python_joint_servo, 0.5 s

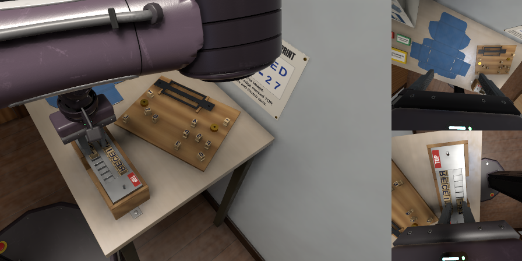R joints 99 36 -124 134 -63 -14 -75, 288 -135 110, 0 0 -100, -98 22 0, 25. L joints 134 13 -133 73 -76 49 144, 571 153 396, 0 0 -100, 9 -100 0, 110. Torso joints 790. Base. Camera 145 -501 635, 51 34 -79, 64 -76 8
right.servo_j([1.734, 0.634, -2.164, 2.335, -1.108, -0.240, -1.314])
right.gripper.move(0.025)
left.servo_j([2.340, 0.233, -2.326, 1.269, -1.329, 0.858, 2.507])
left.gripper.move(0.110)
torso.move(0.790)
base.move(0.000, 0.000, 0.000)

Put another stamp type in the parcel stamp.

right.servo_j([1.712, 0.505, -2.080, 1.912, -1.113, -0.036, -1.407])
